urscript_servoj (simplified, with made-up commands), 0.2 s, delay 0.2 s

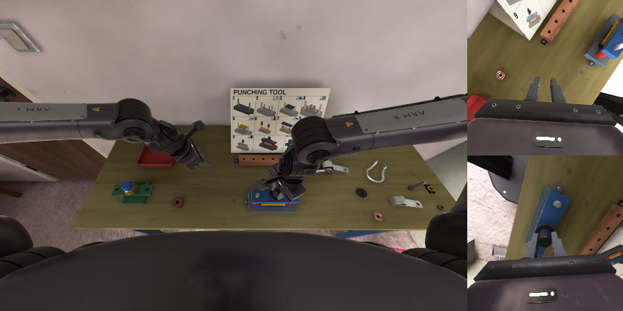R joints 107 44 -119 136 -69 -4 -119, 312 -154 128, 0 0 -100, 89 45 0, 25. L joints 112 53 -125 126 -43 -4 -83, 428 111 153, 21 -37 -90, -87 -49 0, 22. Torso joints 776. Base. Head 0 57. Camera 124 1 653, 54 0 -84, 0 -100 0
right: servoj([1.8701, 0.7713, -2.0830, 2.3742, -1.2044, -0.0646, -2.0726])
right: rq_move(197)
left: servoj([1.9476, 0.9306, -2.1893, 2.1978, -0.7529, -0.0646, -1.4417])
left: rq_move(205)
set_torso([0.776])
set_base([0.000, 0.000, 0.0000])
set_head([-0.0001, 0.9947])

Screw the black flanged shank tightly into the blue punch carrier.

right: servoj([1.8139, 0.7874, -2.0365, 2.3672, -1.2413, -0.0892, -1.2276])
right: rq_move(255)
left: servoj([1.9488, 0.9297, -2.1884, 2.1971, -0.7541, -0.0630, -1.4404])
set_base([0.000, 0.000, 0.0004])
set_head([0.0020, 0.9923])
